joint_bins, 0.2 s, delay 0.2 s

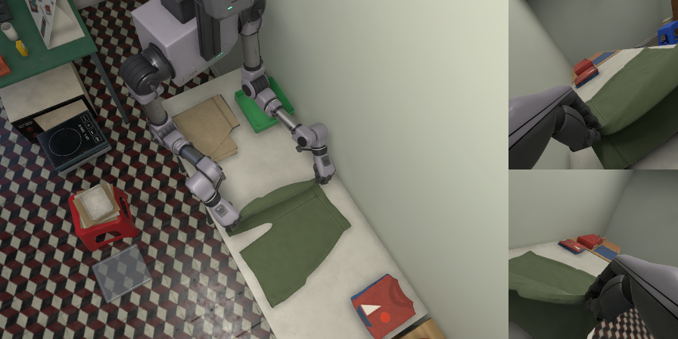R joints -1 -1 119 9 -68 8, 498 -227 221, 21 25 -95, 98 -8 20, 0, tips 13 37 124, 21 50 125, 5 50 125, -11 47 122, -28 48 109. L joints 13 -6 80 15 -48 -22, 586 162 91, 17 -15 -97, -94 28 -21, 0, tips 11 -37 124, 20 -48 125, 5 -52 127, -11 -47 122, -28 -49 110. Torso joints 598. Base. Camera 762 -501 1641, -24 29 -93, 68 73 6

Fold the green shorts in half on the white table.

128 128 128 128 128 128 0 128 128 128 128 128 128 128 128 128 128 128 128 128 128 128 128 128 128 128 128 128 0 128 128 128 128 128 128 128 128 128 128 128 128 128 128 128 128 169 118 128
